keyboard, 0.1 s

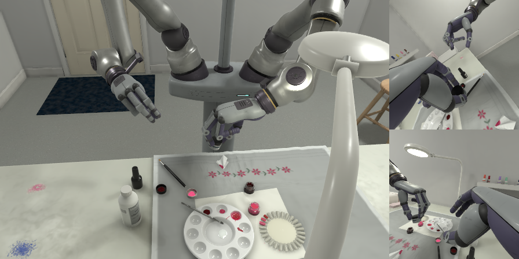R -106 436 644, 64 68 -35, 9 -52 -85, 46, tips 16 20 137, 25 83 138, 5 83 138, -11 31 88. L 67 483 594, -30 95 -3, 94 30 18, 23, tips 27 -31 137, 24 -73 138, 6 -69 138, -11 -28 71. Camera 1372, 1 60 80, 100 -1 0

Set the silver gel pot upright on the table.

R> a1 f1 s1 k2 j4 L> f6 s2 l1 x15
